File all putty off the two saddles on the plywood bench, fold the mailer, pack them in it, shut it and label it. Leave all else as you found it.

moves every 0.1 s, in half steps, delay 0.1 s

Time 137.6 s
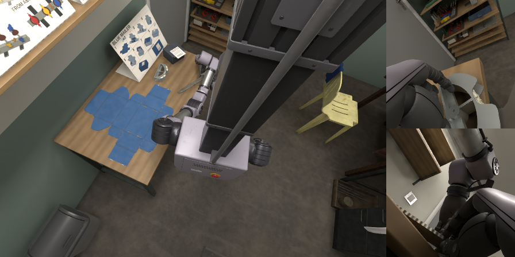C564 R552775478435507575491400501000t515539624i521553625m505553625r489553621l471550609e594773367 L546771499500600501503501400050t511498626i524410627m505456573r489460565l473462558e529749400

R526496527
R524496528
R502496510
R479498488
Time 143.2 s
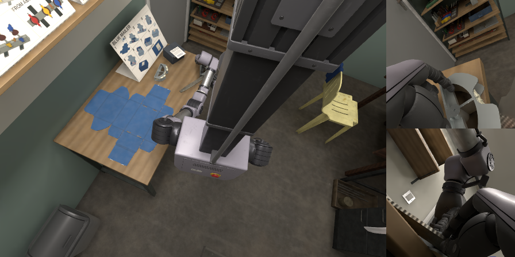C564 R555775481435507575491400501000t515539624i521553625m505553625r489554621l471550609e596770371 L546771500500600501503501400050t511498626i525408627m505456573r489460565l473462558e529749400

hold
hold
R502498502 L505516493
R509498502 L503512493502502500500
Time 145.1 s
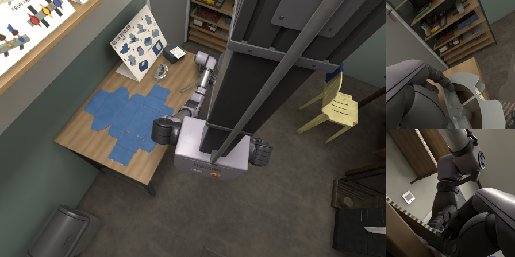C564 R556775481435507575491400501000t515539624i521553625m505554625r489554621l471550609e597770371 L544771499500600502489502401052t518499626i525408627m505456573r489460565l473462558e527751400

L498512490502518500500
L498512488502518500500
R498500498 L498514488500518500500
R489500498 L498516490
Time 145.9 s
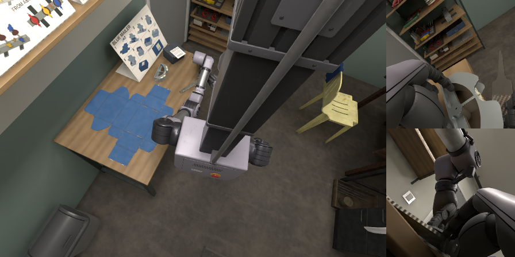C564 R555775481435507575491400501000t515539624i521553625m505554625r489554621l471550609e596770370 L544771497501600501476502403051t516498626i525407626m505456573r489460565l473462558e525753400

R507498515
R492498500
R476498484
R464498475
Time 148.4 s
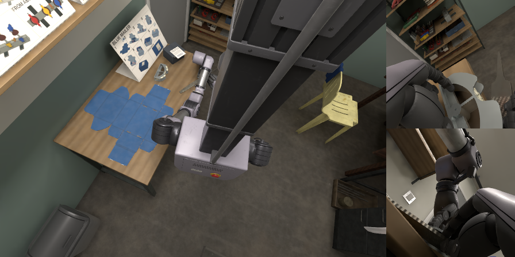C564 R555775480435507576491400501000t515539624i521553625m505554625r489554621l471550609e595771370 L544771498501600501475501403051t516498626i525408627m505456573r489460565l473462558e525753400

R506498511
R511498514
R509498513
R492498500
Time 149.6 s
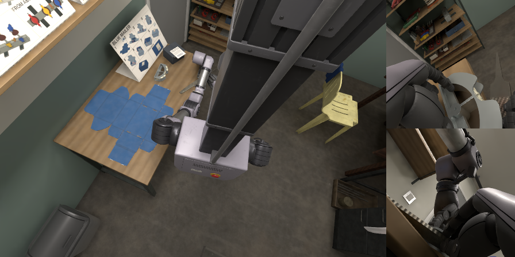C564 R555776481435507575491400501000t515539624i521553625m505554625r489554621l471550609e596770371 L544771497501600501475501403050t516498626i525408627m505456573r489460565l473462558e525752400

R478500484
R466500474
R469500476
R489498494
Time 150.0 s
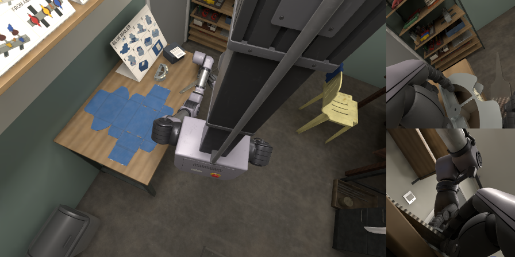C564 R553776480435507575491400501000t515539624i521553625m505553625r489554621l471550609e595772369 L544771498501600502475502403051t516498626i525408627m505456573r489460565l473462558e525753400

R511498514
R526498525
R524498526
R502498508
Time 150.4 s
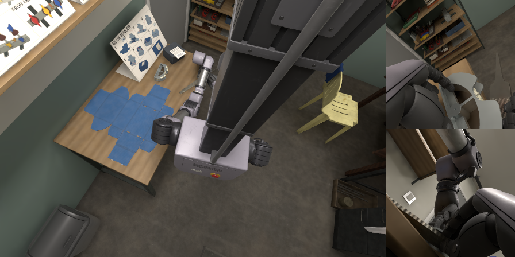C564 R555776481435507575491400501000t515539624i521553625m505554625r489554621l471550609e596770371 L544771497501600501475501403050t516498626i525408627m505456573r489460565l473462558e525752400

R481498488
R479498486
hold
R494498499
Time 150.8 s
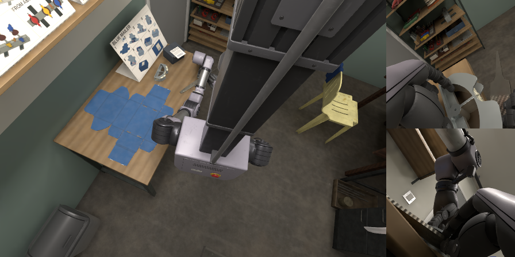C564 R555775480435507575491400501000t515539624i521553625m505554625r489554621l471550609e596771370 L544771498501600501475502403050t516498626i525408627m505456573r489460565l473462558e525753400

hold
hold
R502500500 L501516494
R508500500 L499514494502502500500
R508498500 L497512495502510500500
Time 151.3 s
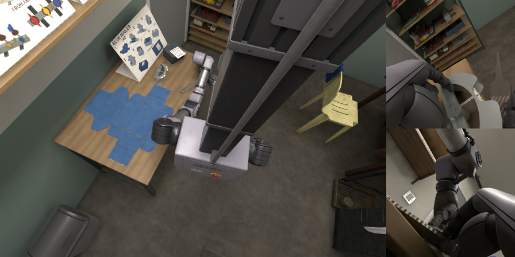C564 R555775480435507575491400501000t515539624i521553625m505554625r489554621l471550609e596771370 L544771498501600501475501403050t516498626i525408627m505456573r489460565l473462558e525753400

R504500499 L495512495502518500500
L493512497502522500500
L491512498502524502500
L491512498502524502500
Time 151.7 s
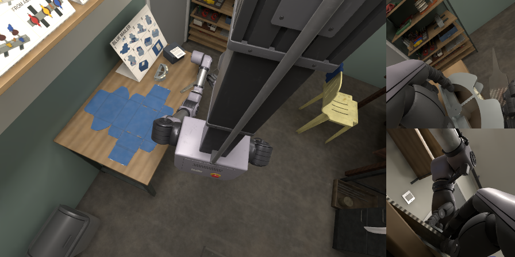C564 R556775481435507575491400501000t515539624i521553625m505554625r489554621l471550609e597770371 L544771497501600501465501406051t519499626i525408627m505456573r489460565l473462558e523753401

R500500498 L492512500502524500500
L493512497502524500500
L495512495502524500500
L494512493502524500500
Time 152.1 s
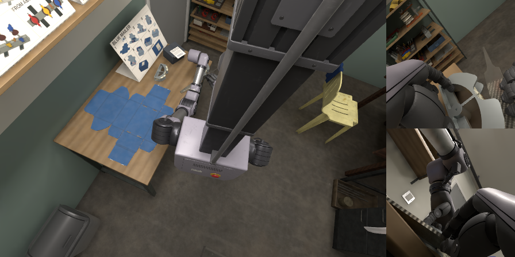C564 R556775481435507575491400501000t515539624i521553625m505554625r489554621l471550609e597770371 L543771497501600501449502414051t519499626i525409627m505456573r489460565l473462558e520752403

L494512491502524500500
L496512491502524500500
L496512493500522500500
L495512495500514498500
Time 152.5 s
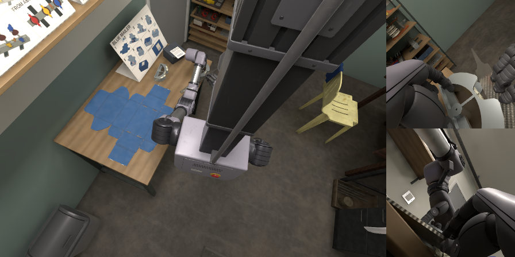C564 R556775481435507575491400501000t515539624i521553625m505554625r489554621l471550609e597770371 L543771496501600502436502423051t519499626i525409627m505456573r489460565l473462558e517752404

L495512497502506498500
hold
hold
L497512495502510500500
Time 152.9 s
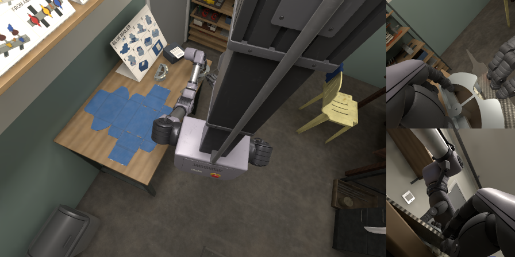C564 R556775481435507575491400501000t515539624i521553625m505554625r489554621l471550609e597770371 L543771496501600501432501427051t519499626i525409627m505456573r489460565l473462558e516751405

L496512491502518500500
L496512489502522498500
R498500498 L496512489502520498500
R491500498 L496516493502512500500
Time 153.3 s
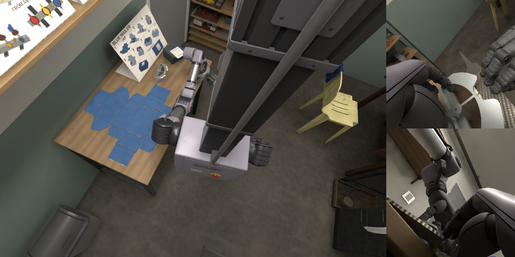C564 R556775481435507575491400501000t515539624i521553625m505554625r489554621l471550609e597770371 L543771495501600501423502436051t518499626i525408627m505456573r489460565l473462558e515751406

R485500499 L497520495500506500500
R491500504
R500498510 L497520495
R507498515t507535481i498477487m500489494r500497499
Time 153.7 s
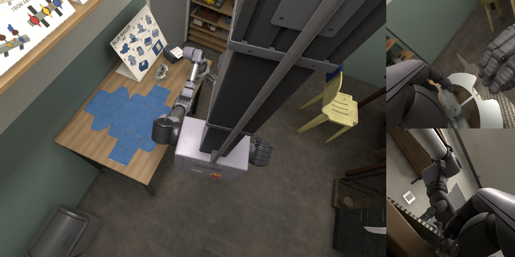C564 R555775481435507575491400501000t515539624i521553625m505554625r489554621l471550609e596770371 L542771495501600501421501438051t517499626i524409627m505456573r489460565l473462558e514751406

R509498514
R492498502
R474498485
R464498475
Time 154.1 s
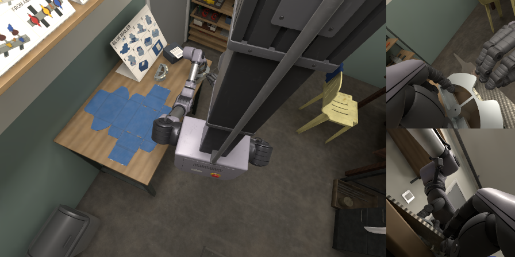C564 R556775482435507575491400501000t515539624i521553625m505554625r489554622l471550609e598768373 L543771495501600501422501438051t516500626i524410627m505456573r489460565l473462558e514751406

R467500476
R491498496
R513498516
R526498525
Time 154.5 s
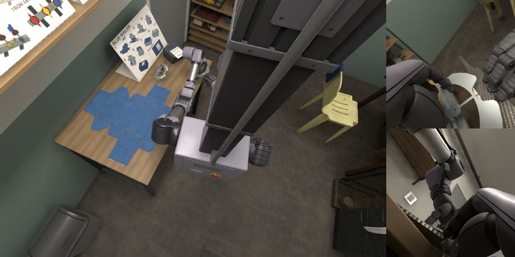C564 R553776479435507575491400501000t516539624i521553625m505553625r489554621l471550609e594772368 L542771495500600501421501438051t516499626i524409627m505456573r489460565l473462558e514751407

R523498524
R501498506
R479498486
R466500474
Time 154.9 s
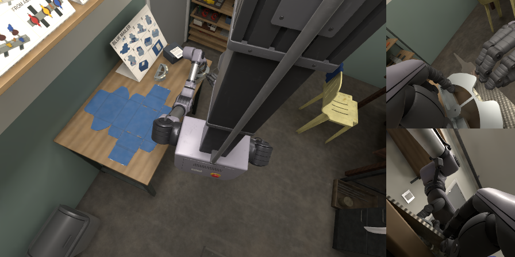C564 R556775482435507575491400501000t516539624i521553625m505554625r489554622l471550609e597768373 L542771495500600501421501438051t516500626i524410627m505456573r489460565l473462558e514751407

R469500476
R493498495
R515498513
R527498523
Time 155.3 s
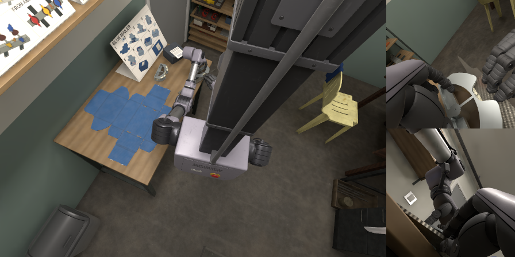C564 R553775479435507575491400501000t516539624i521553625m505554625r489554622l471550609e594772368 L542771495500600501421501438051t516499626i524409627m505456573r489460565l473462558e514750407

R523500524
R501500506
R478498484
R466500472
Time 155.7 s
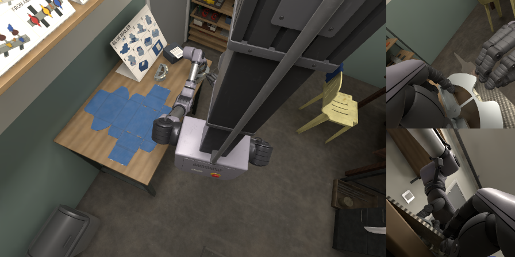C564 R556775482435507575491400501000t516539624i521553625m505554625r489554622l471550609e598768373 L543771495500600501421501438051t516500626i524411627m505456573r489460565l473462558e514751407

R468500476
R489498496
R513498516
R526498525
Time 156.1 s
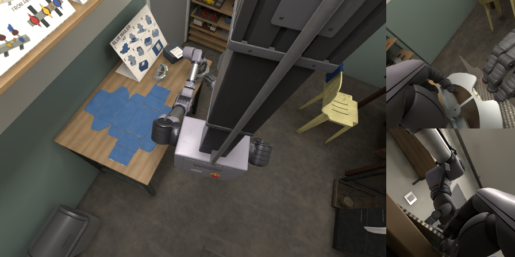C564 R553776479435507575491400501000t516539624i521553625m505553625r489554621l471550609e594772368 L542771495500600501421501438051t516499626i524409627m505456573r489460565l473462558e514750407

R523498524
R501498506
R479498486
R466500474
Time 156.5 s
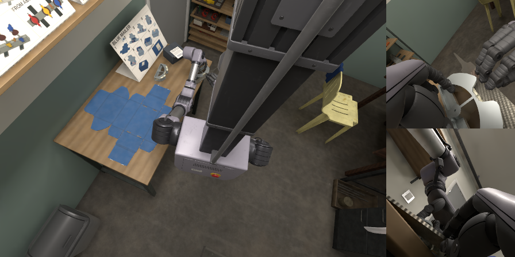C564 R556775482435507575491400501000t516539624i521553625m505554625r489554622l471550609e597769373 L542771495500600501421501438051t516500626i524411627m505456573r489460565l473462558e514751407

R469500476
R493500495
R515500515
R528498525
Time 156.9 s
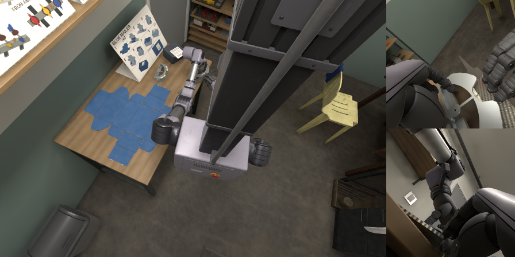C564 R553776479435507576491400501000t516539624i521553625m505553625r489554621l471550609e594772368 L542771495500600501421500438051t515499626i524410627m505456573r489460565l473462558e514750407

R523498524 L501518494501502496500
R501498506
R483498487
R480498484
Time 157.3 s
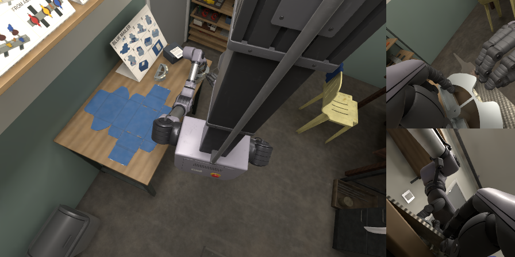C564 R556775482435507575491400501000t516539624i521553625m505554625r489554622l471550609e597768373 L542771495500600501421501438051t515501626i524411627m505456573r489460565l473462558e514751407

R488500492
hold
hold
hold
R501500506
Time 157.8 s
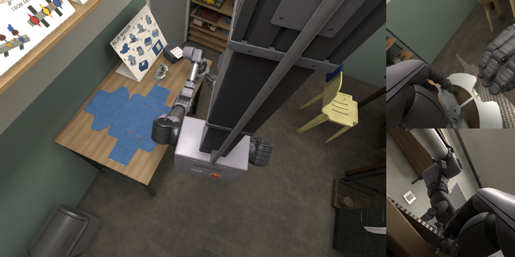C564 R554775481435507575491400501000t516539624i521553625m505553625r489554622l471550609e596770370 L542771495500600501421501438051t515500626i524410627m505456573r489460565l473462558e514751407

R508500511
R511498516
R507498513
R492498500
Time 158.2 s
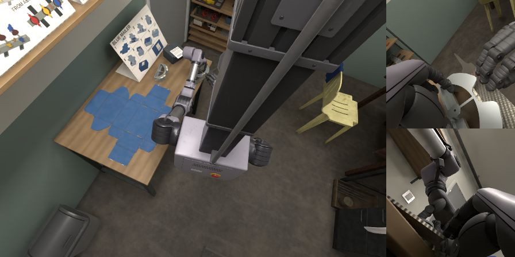C564 R556776482435507575491400501000t516539624i521553625m505553625r489554622l471550609e597768373 L542771495500600501421501438051t515500626i524410627m505456573r489460565l473462558e514750407

R476498484t506535481i498478488r500496498
R466498474
R467500476
R489500494
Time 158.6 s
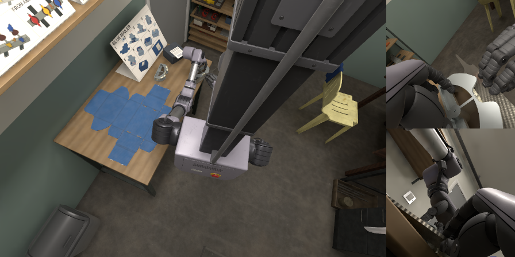C564 R553775480435507575491400501000t515539624i521553625m505553625r489554621l471550609e595771370 L542771495500600501421501438051t515500626i524411627m505456573r489460565l473462558e514751407

R513500516
R526498527
R524496526
R499496506
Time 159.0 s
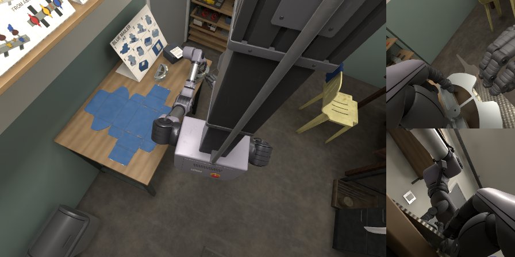C564 R555776481435507575491400501000t516539624i521553625m505553625r489554621l471550609e596769372 L542771495500600501421501438051t515500626i524410627m505456573r489460565l473462558e514750407

R479498486
R466500474
R467500476
R489498496
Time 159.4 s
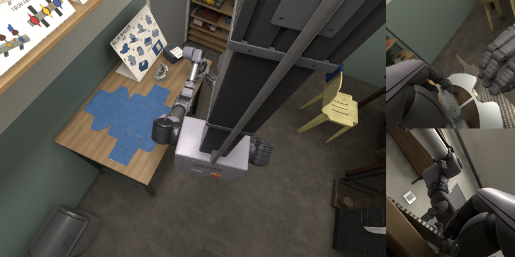C564 R553775480435507575491400501000t515539624i521553625m505553625r489554621l471550609e595771370 L542771495500600501421501438051t515501626i524411627m505456573r489460565l473462558e514751407

R513498516
R526498527
R524498526
R501498506
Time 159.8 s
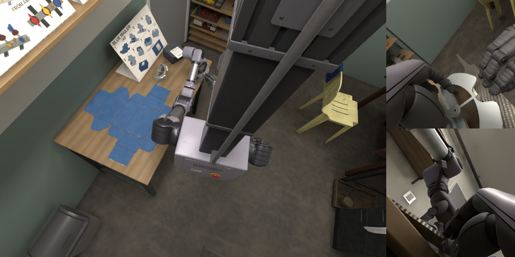C564 R555776481435507575491400501000t516539624i521553625m505553625r489554621l471550609e596769372 L542771495500600501421501438051t515500626i524410627m505456573r489460565l473462558e514750407

R479498486
R466500474
R467500476
R491498496
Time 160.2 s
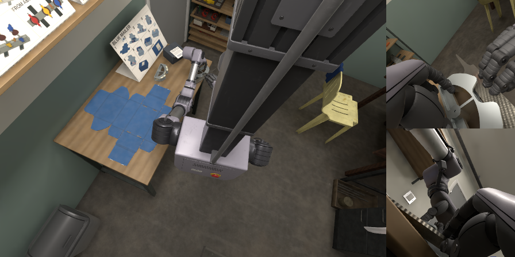C564 R553776480435507575491400501000t515539624i521553625m505553625r489554621l471550609e595771370 L542771495500600501421501438051t515501626i524411627m505456573r489460565l473462558e514751407

R513498516
R526498525t506535481r500497499
R524498526
R502498508
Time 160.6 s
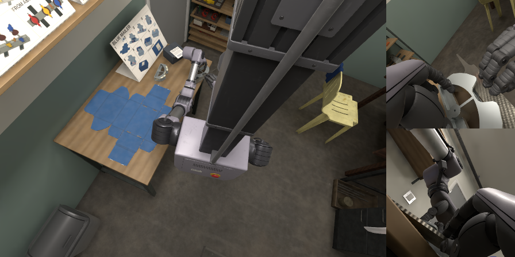C564 R555776481435507575491400501000t515539624i521553625m505553625r489554621l471550609e596769372 L542771495500600501421501438051t515500626i524410627m505456573r489460565l473462558e514750407

R479498486
R466498474
R469500476
R491500496
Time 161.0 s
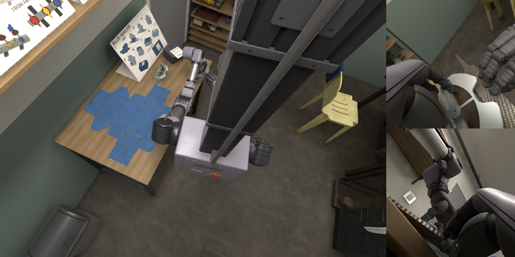C564 R553775480435507575491400501000t515539624i521553625m505553625r489554621l471550609e595771370 L542771495500600501421501438051t515501626i524411627m505456573r489460565l473462558e514751407

R513500516
R526498525
R523498524
R501498506
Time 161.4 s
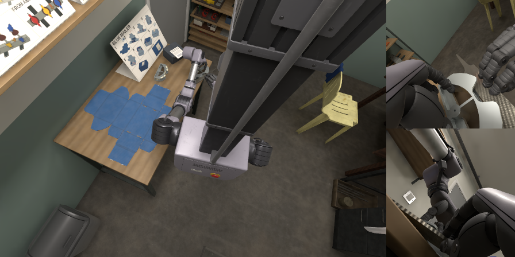C564 R555776481435507575491400501000t515539624i521553625m505554625r489554621l471550609e596769372 L542771495500600501421501438051t515500626i524411627m505456573r489460565l473462558e514750407

R483498487
R479498486
hold
hold
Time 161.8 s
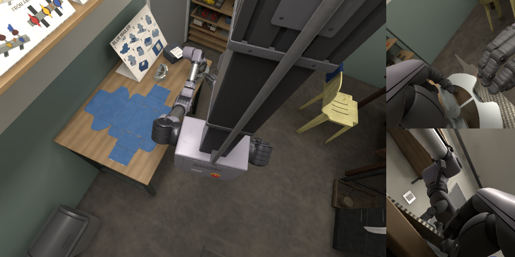C564 R554775481435507575491400501000t515539624i521553625m505554625r489554621l471550609e596770371 L542771495500600501421501438051t514500626i524411627m505456573r489460565l473462558e514751407

hold
R504498499 L501514494
R510498498 L501512494
R510500498 L497510496502510498500
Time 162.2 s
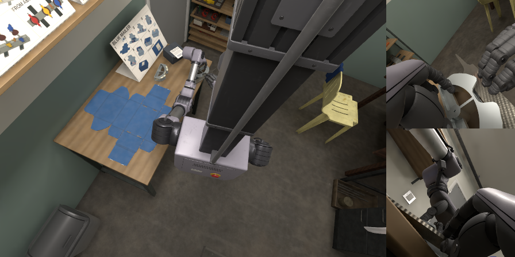C564 R555775481435507575491400501000t515539624i521553625m505554625r489554621l471550609e596770371 L542771495500600501421501439051t514500626i524411627m505456573r489460565l473462558e514751407

L496510499502518498500
L492510502502520498500
L491510504501520496500
L489510504501520496500
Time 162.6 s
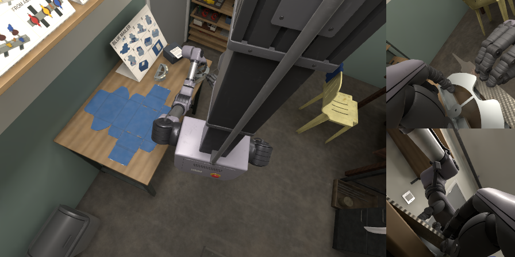C564 R556775481435507575491400501000t515539624i521553625m505554625r489554621l471550609e597770371 L542771495500600501415501447052t518500626i524410627m505456573r489460565l473462558e513749409

L490510502502522498500
L492510500502522498500
L494510499502522498500
L493510497502524498500
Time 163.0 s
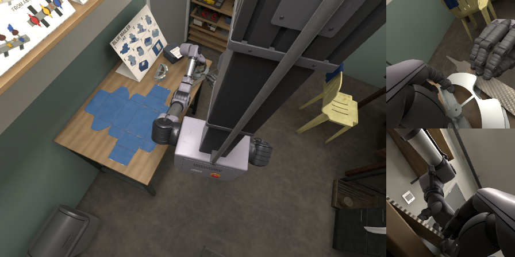C564 R556775481435507576491400501000t515539624i521553625m505554625r489554621l471550609e597770371 L541771495501600500408501460052t519500626i524410627m505456573r489460565l473462558e510745412

L495510495501524496500
L495510495501524496500
L495512497500522498500
L496512499500514498500
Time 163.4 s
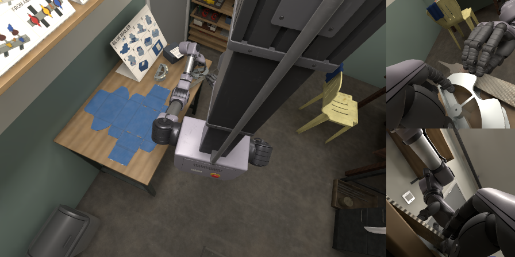C564 R556775481435507576491400501000t515539624i521553625m505554625r489554621l471550609e597770371 L540771495501600501403501476052t519500626i524410627m505456573r489460565l473462558e508741414

hold
hold
hold
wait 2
R500498502
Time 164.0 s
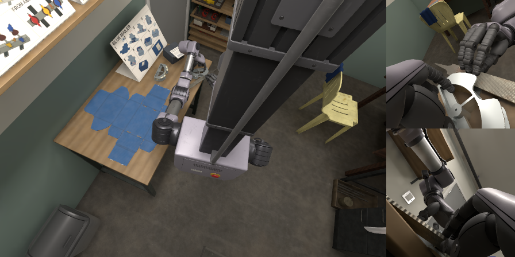C564 R556775481435507575491400501000t515539624i521553625m505554625r489554621l471550609e597770371 L540771495501600500402501481052t519500626i524410627m505456573r489460565l473462558e508739415

hold
hold
hold
L497510495501510496500
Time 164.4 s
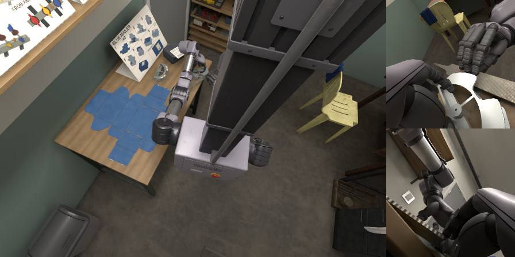C564 R556775481435507575491400501000t515539624i521553625m505554625r489554621l471550609e597770371 L540771495501600500402501481052t519500626i524410627m505456573r489460565l473462558e508739415

L498510492501518496500
L498512490500520498500
R498500498 L498512490500518498500
R494500499 L498516492
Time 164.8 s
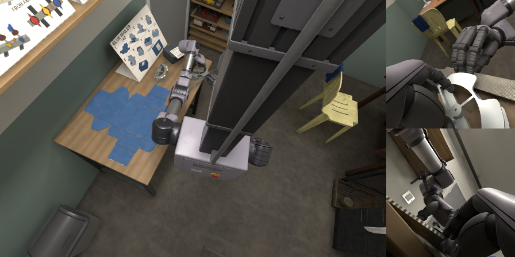C564 R556775481435507575491400501000t515539624i521553625m505554625r489554621l471550609e597770371 L540771494501600501400501492051t518500626i524410627m505456573r489460565l473462558e508737416

R490500500 L499518494
R495500505
R502500510
R507498515
